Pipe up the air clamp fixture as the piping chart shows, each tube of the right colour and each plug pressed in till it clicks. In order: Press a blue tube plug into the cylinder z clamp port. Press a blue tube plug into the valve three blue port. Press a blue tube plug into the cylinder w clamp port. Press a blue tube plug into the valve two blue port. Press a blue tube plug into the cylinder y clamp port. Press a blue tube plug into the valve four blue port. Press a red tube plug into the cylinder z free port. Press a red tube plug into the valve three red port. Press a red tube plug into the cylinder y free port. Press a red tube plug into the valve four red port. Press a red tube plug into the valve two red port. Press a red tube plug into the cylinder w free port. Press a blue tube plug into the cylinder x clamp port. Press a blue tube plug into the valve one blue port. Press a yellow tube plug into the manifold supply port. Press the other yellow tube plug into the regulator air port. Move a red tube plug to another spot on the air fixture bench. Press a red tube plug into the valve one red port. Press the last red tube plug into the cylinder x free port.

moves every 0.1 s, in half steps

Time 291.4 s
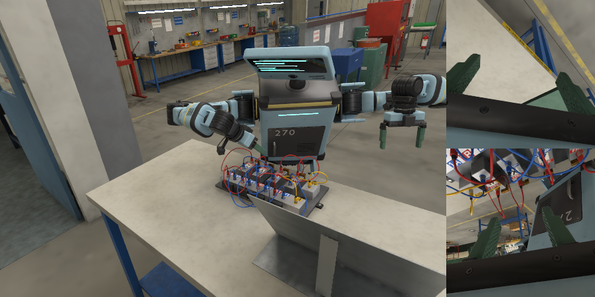C527 R521618476557572539443501582060e441589514 L649623463498598480599500490110e713594511

R498448496
R502460500
R502480500
R500494500
hold
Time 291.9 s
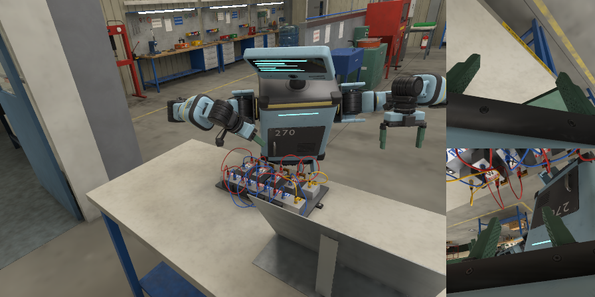C527 R521611476557572539443501582060e442586513 L649623463498598480599500490110e713594511

hold
hold
hold
hold
hold
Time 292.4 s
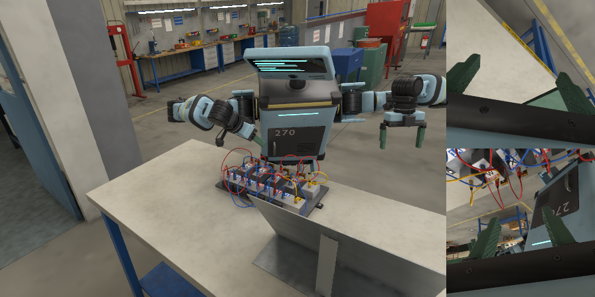C527 R521611476557572539443501582060e442586513 L649623463498598480599500490110e713594511

done
